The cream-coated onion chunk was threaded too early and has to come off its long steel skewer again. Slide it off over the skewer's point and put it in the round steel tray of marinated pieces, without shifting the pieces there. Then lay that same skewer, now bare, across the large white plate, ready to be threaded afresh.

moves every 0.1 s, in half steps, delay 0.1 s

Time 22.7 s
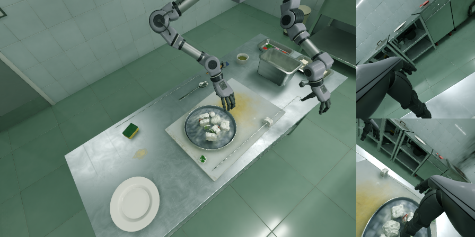C557 R539706409500600500559500420096t515488623i526605624m505606625r484606622l460602603e462621466 L668736411500600500440500580096t515512623i526395624m505394625r484394622l460398603e640659507

hold
B498496500
B493486500
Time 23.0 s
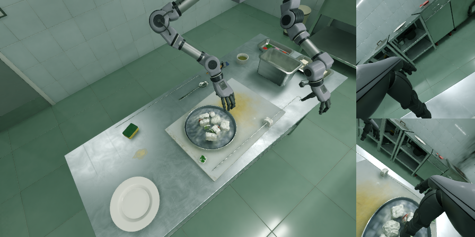C557 R539706409500600500559500420096t515488623i526605624m505606625r484606622l460602603e462621466 L668736411500600500440500580096t515512623i526395624m505394625r484394622l460398603e640659507

B486472500
B480459500
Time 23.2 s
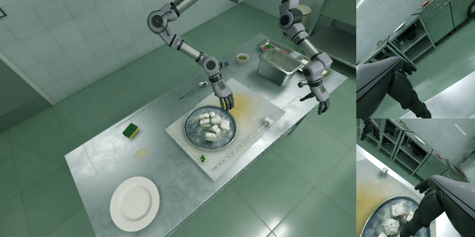C557 R536706409500600500559500420096t515488623i526605624m505606625r484606622l460602603e459621465 L664736410500600500440500580096t515512623i526395624m505394625r484394622l460398603e638659507

B477451500
B475448500
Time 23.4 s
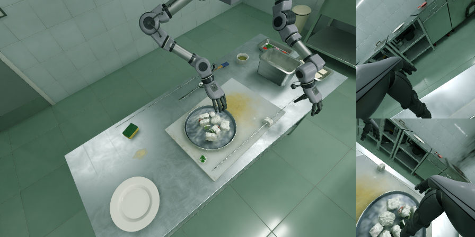C557 R525706407500600500559500420096t515488623i526605624m505606625r484606622l460602603e450621464 L653736408500600500441500580096t515512623i526395624m505394625r484394622l460398603e629659505

B475449501
B478455501
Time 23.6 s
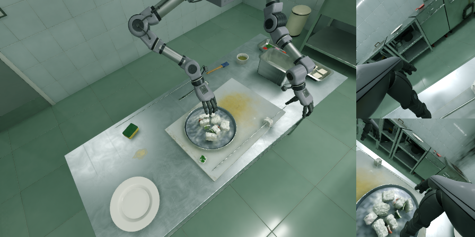C557 R512706404500600500559500420096t515488623i526605624m505606625r484606622l460602603e438621461 L640736406500600500440500580096t515512623i526395624m505394625r484394622l460398603e616659503

B482464500
B489477500
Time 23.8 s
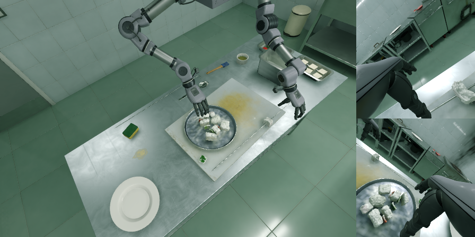C557 R501706402500600500560500420096t515488623i526605624m505606625r484606622l460602603e426621459 L630736404500600500440500580096t515512623i526395624m505394625r484394622l460398603e605659501

hold
hold
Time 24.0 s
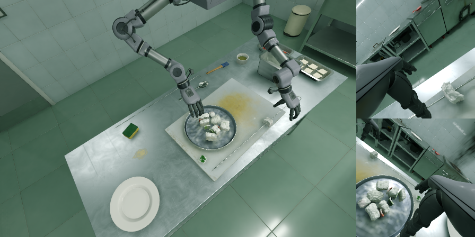C557 R497706401500600500560500420096t515488623i526605624m505606625r484606622l460602603e420621458 L625736403500600500440500580096t515512623i526395624m505394625r484394622l460398603e598659499

hold
hold
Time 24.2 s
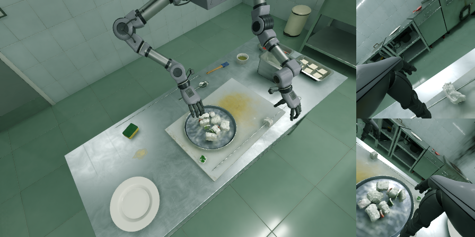C557 R498706401500600500560500420096t515488623i526605624m505606625r484606622l460602603e420621458 L627736403500600500440500580096t515512623i526395624m505394625r484394622l460398603e598659499

hold
hold
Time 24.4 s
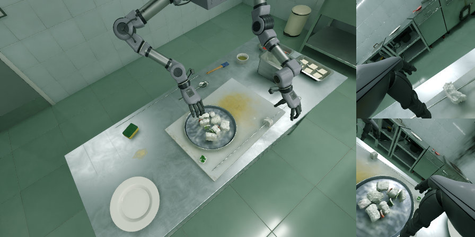C557 R498706401500600500560500420096t515488623i526605624m505606625r484606622l460602603e420621458 L626736403500600500440500580096t515512623i526395624m505394625r484394622l460398603e599659500

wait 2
Lr501508501l500501501
Lr503538496l504520506
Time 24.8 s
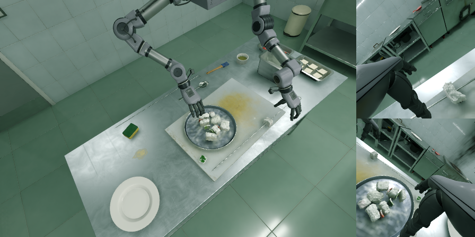C557 R498706401500600500560500420096t515488623i526605624m505606625r484606622l460602603e420621458 L626736403500600500440500580096t515512623i526395624m505394625r484394622l460398603e599659499

Lr505562470l511551497
Lr504553450l512561470
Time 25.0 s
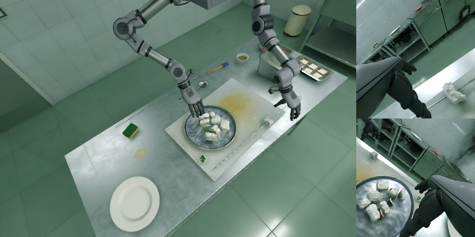C557 R498706401500600500560500420096t515488623i526605624m505606625r484606622l460602603e420621458 L626736403500600500440500580096t515512623i526395624m505394625r486420621l463411608e599659499

Lr501527454l508540452
Lr500505473l502514463
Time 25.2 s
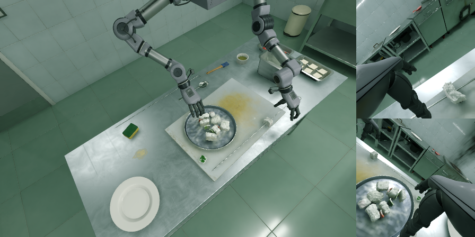C557 R498706401500600500560500420096t515488623i526605624m505606625r484606622l460602603e420621458 L626736403500600500440500580096t515512623i526395624m505394625r489459583l473459588e599659499

Lr500500491
Lr500499496l500500495
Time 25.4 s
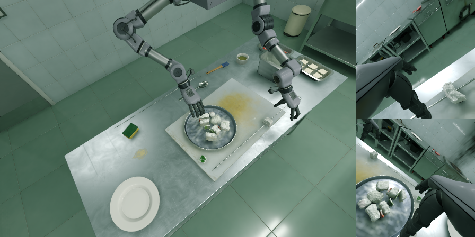C557 R498706401500600500560500420096t515488623i526605624m505606625r484606622l460602603e420621458 L626736403500600500440500580096t515512623i526395624m505394625r489460569l473463563e599659499

R503500498t500503501i500497501m500497500r500497500l501498501 L504498499499498498500t500497501i500503501m500503500r500500498l500499497
R512502496t500507501i499493501m500493500r501493500l501495503 L512496496495496496500t500493501i499507501m500507500
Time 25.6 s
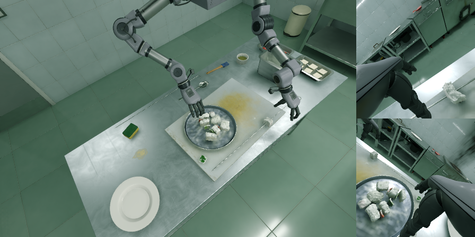C557 R498706401500600500560500420096t515488623i526605624m505606625r484606622l460602603e420621458 L626736403500600500440500580096t515512623i526395624m505394625r489460567l473463561e599659499

R531506495502502496500t500510501i499491501m500490500r501490500l502493503 L524492493487494492500t500490501i499510501m500510500
R557512494504500495500t500511500i499490500m500489500r501490500l501494503 L539488490481490487500t500489501i499510500m500511500
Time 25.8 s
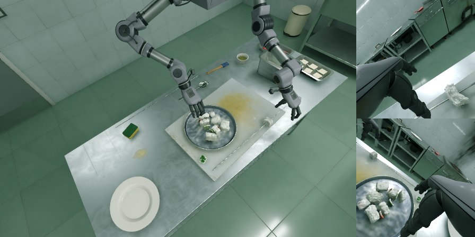C557 R499707400500600500559500420093t515493624i525600626m505601625r484601622l461599605e421626461 L628736402502600497439503579093t515507624i525400626m505399625r489460566l473462560e599659500

R578516492505498494500t500510500i499490500m500489500r501490500l501494503 L549482490474488484500t500490500i499509500m500511500
R594518488506498491500t500504501i500499500m500499500r500495500l501495502 L554478489471486483500t500490500i499510500m500511500
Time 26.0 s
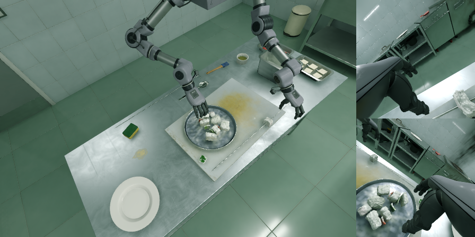C557 R506708400503600502559500419079t515500624i525593626m505594625r485594622l462595607e427641470 L633734401507599489436513576079t515501625i525407626m505406625r489460566l473462560e599660501

R598518487506498491500t500502500i500501500m500499500r500499500l500501499 L550476492470486482500t500489500i499510500m500511500
R602518485506500491500t500502500i500498500m500498500r500498500l500501500 L549474493469486483500t500489500i499510500m500511500
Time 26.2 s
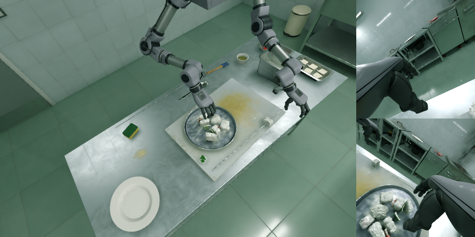C557 R517710399507600505560500420074t515503625i525592626m505592625r485591622l463591608e440658475 L639732400514597479433525570067t515494625i524413626m505413625r489460566l473462560e599661502

R602518485508500490500i500499500m500498500l500499501 L550474499468486486500t500489500i499510500m500511500
R600518486508500490500t500507500i500497500m500498500l501496502 L552472501466488487500t500490500i499511500m500511500
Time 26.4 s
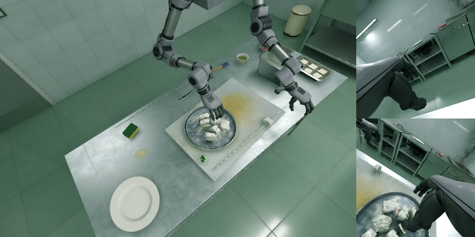C557 R528712397510599507560500420072t515504625i524591626m505591625r485590622l462593607e456669478 L644729399521593469432537563053t515488625i524419626m505420625r489460566l473462560e598663504

R600518486506500491500t500501500i500499500m500498500l500498501 L547472501465490488500t500491500i499511500m500511500
R598520487506500491500t500501500i500500499m500499500l500498501 L544472504464494491500t500491500i499506500m500505500
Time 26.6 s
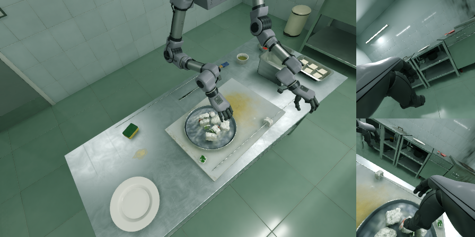C557 R539714396514599510560500420068t515507625i524590626m505590625r485589622l463590609e470676478 L650725398527587459431547555040t515481625i523426626m505427625r489460566l473462560e598663505

R600520486506500491500t500497500i500499500m500499500 L537468504464500494500t500497500i500505500m500504500
R597518486506500491500i500499500 L524462500468508496500t500496500
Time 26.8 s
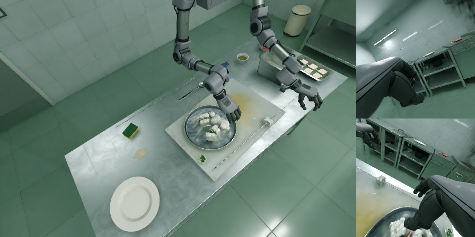C557 R550716394517598513560500420068t515507625i524590625m505589625r485589622l463589609e484679477 L655722398530580448432556548031t515476625i522431626m505431625r489460566l473462560e598664506

R597518486506500491500 L503464498473518497500t500497499i500504499m500503499l500500499
R597518486508500490500 L483468497479526495500t500499500i500500499m500501500
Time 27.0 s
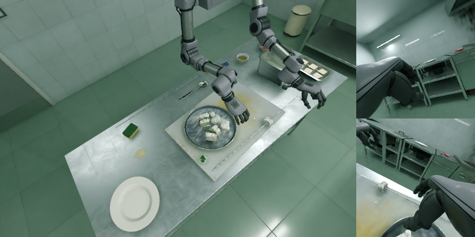C557 R561718393520597515560500420069t515505625i524589626m505589625r485589622l463589609e495679476 L657718397528573438435562544028t515475625i522433626m505432625r489460566l473462560e598665508

R600520486508500490500 L471468496481532494500t500499500
R600522486506500491500 L463468496484534494500
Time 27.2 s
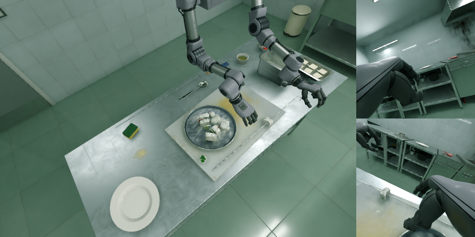C557 R572720391524595519561500420069t515505625i524589626m505589625r485589622l463589609e504679473 L654714397522568430441567546026t515474624i522434625m505433625r489460566l473462559e598667510

R594526491504500492500 L466476504488532496500l500500501
R588536497504500492500 L473490517493532505500
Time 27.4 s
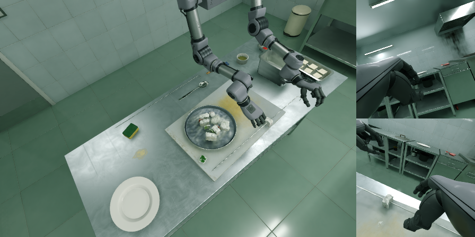C557 R582723390527594521561500421069t515505625i524589626m505589625r485589622l463589609e513677470 L650711396515563424449570549026t515474624i522432625m505433625r489460566l473462559e598668513

R574548505504500495500 L487502526499526513500
R561560514502500496500 L496514532507520520500
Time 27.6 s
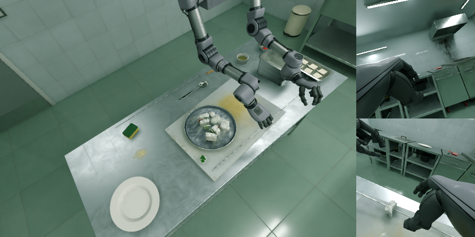C557 R591727390529593523561500421069t515505625i524589626m505589625r485589622l463589609e520674468 L647710398505563422453570553026t515474624i522432625m505433625r489460566l473462560e597670515

R544562518 L502520535513514522500
R528556519 L509526540520510525500
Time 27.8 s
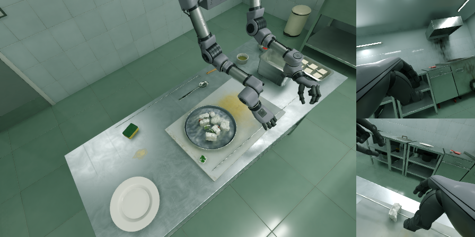C557 R598734392530592524561501421069t515505625i524589626m505589625r485589622l463589609e525672466 L646712402494565424451564559026t515474624i522432625m505433625r489460566l473462560e596671517

R518540515 L509528545523506526500
R509526509 L510526549526502523500
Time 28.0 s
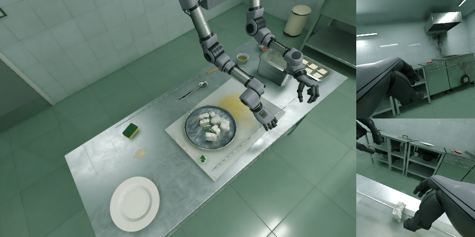C557 R601739394530592524561500421069t515505625i524589626m505589625r485589622l463589609e528671466 L647715407486570430448555565026t515474624i522432625m505433625r489460566l473462560e596672519

R504514502 L506530554530502523500
R501506502 L501530558531500520500
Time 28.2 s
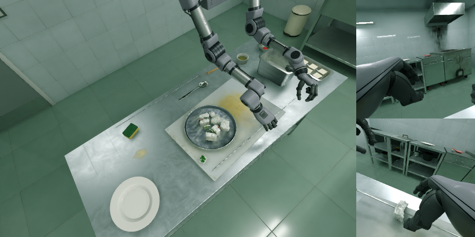C557 R601741394530592524561500421069t515505625i524589626m505589625r485589622l463589609e529670466 L647718413479575438444543571026t515474624i522432625m505433625r489460566l473462560e596673521

L497534556531500517500
L488546552531500517500
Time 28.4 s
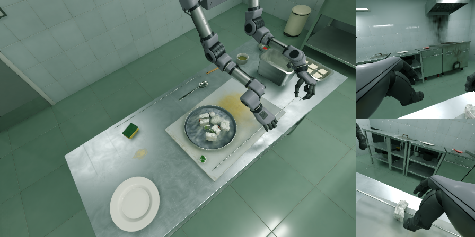C557 R602742394530592523561500421069t515505625i524589626m505589625r485589622l463589609e530670465 L647722419473580447442530575026t515474624i522432625m505433625r489460566l473462560e596674523

L481556535525500514500
L474566516517500507500
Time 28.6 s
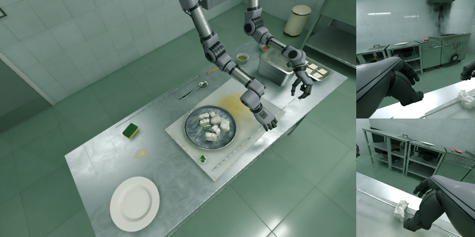C557 R602742395530592523561500421069t515505625i524589626m505589625r485589622l463589609e530670466 L646728425468584456440518578026t515474624i522432625m505433625r489460566l473462560e595674525

L472562498509500503500
L474556487
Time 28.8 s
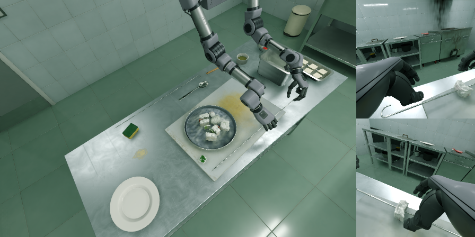C557 R602742395530592523561500421069t515505625i524589626m505589625r485589622l463589609e530670466 L643735426466585460440513579026t515474624i522432625m505433625r489460566l473462560e595674524

L482544485
R500500500 L488530489
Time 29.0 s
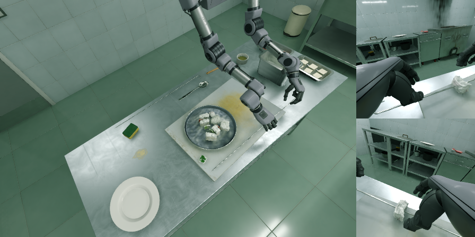C557 R602742395530592523561500421069t515505625i524589626m505589625r485589622l463589609e530670466 L640741425466585461440512579026t515474624i522432625m505433625r489460566l473462560e595673522

L493516493
L496506498
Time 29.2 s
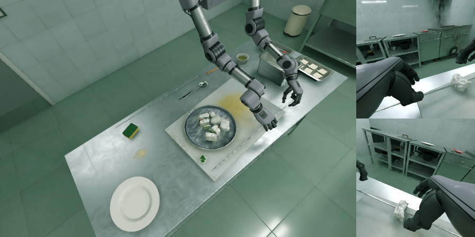C557 R602742395530592523561500421069t515505625i524589626m505589625r485589622l463589609e530670466 L639743424466585461440512579026t515474624i522432625m505433625r489460566l473462560e595672520

hold
hold
hold
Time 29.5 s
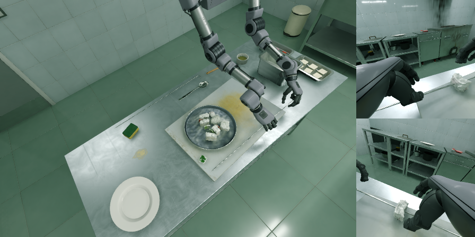C557 R601742395530592523561500421069t515505625i524589626m505589625r485589622l463589609e530670466 L639744423466586461440512579026t515474624i522432625m505433625r489460566l473462560e595672519

R504506502 L496506498
R506516505 L494514495
R515530511 L488526489
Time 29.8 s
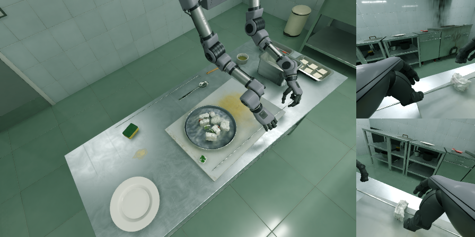C557 R602742395530592523561500421069t515505625i524589626m505589625r485589622l463589609e530670465 L639744423466586461440512579026t515474624i522432625m505433625r489460566l473462560e595672519

R521542517t500501500i500499500m500498500r500498500l500498500 L482536485t500498500m500502500
R525548519t500504500i500495500m500495500r500495500l501495500 L479542483t500495500i500503501m500505500
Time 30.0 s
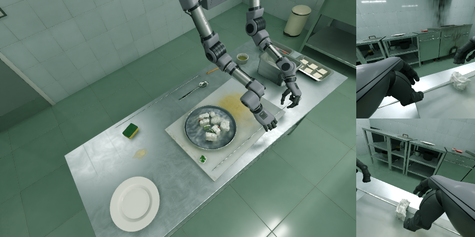C557 R603745396530592523561500421069t515505625i524589626m505589625r485589622l463589609e531669465 L637747422466586461440512579026t515474624i522432625m505433625r489460566l473462560e596671517

R521546517t500508500i499492500m500492500r501492500l502492500 L481538484t500495500m500505500
R518536512t500510500i499490500m500490500r501490500l502491500 L485530489t500495500i500504500m500505500
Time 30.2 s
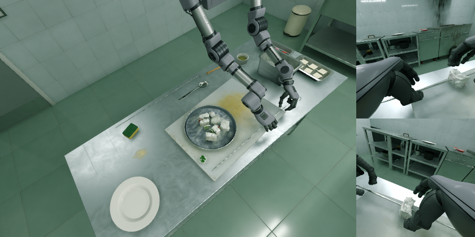C557 R606750398530592524561500421066t515506625i524587626m505587625r486587622l464586609e534667462 L635751421466585461440512579023t515472625i522433625m505435625r489460566l473462560e598669514

R510520508t500510500i499490500m500489500r501489500l502490500 L493518493t500495500i499506500m500505500
R503510505t500510500i499489500m500489500r501489500l501495500 L496510498t500496500i499506500m500505500
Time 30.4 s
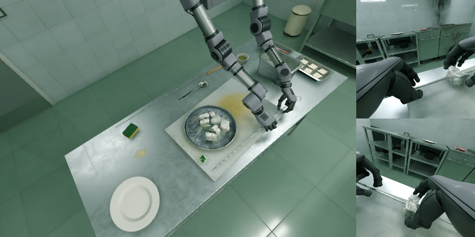C557 R608754399530592523561500421054t515512625i524581626m505581625r486581622l465580609e537664459 L633755419466585461440512579017t515468625i522435626m505438625r489460566l473462560e601666510

Rt500509500i500495500m500495500r500495500l501496500 Lt500496500i499506500m500505500
Rt500500499i500499500m500500499r500496500l501496500 Lt500495500i499507500m500506500
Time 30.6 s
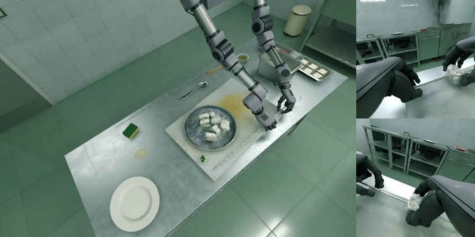C557 R608756400530592523561500421043t515517625i523575626m505575626r487574622l466575609e538663458 L633756419466586461440512579011t515466625i522439626m505441626r489460566l473462560e602665509

R500502503502500499500t500505499i500498499m500499499r500498500 Li499506500m500506500
Rt501509498i500495499m500497499 Lt500495500i499507500m500505500
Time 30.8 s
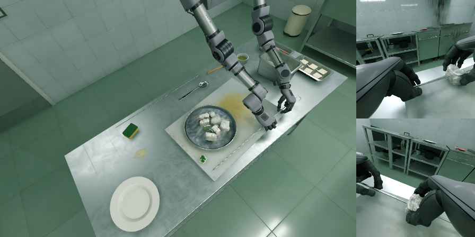C557 R608756400530592523561500421043t515517625i523575626m505575626r487571622l467573609e538663458 L633756419466586461440512579005t515463625i521443626m505444626r489460566l473462560e602665509

R500500500t501511499i500494499 Lt500495500
Rt501512498i499493499m500495499r500499500l500499500 Lt500496498i500504498m500502498l500500499
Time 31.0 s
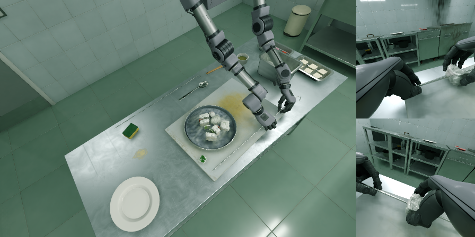C557 R608756400531592524561500421043t515517624i523575625m505575625r487570622l467571609e538663458 L633756419466586461440512579000t515461625i521446626m505448626r489460566l473462560e602665509

Rr500498500l501498500 Lt501492496i500505497m500503497r500500497l500500497
R500498500i499492499 Lt501490496i500506497m500503498
